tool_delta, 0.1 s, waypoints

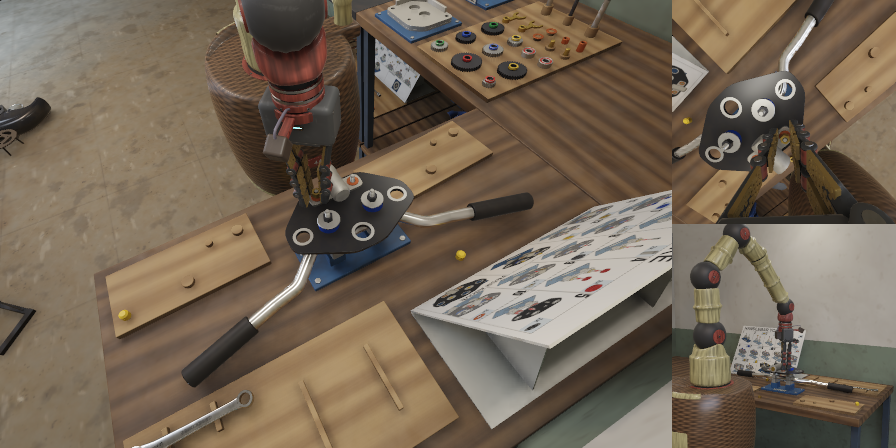R -64 431 370, -1 100 1, -98 -1 21, 18. Camera 1422, -6 82 57, 100 7 0

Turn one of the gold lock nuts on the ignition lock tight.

R500504500500500546500
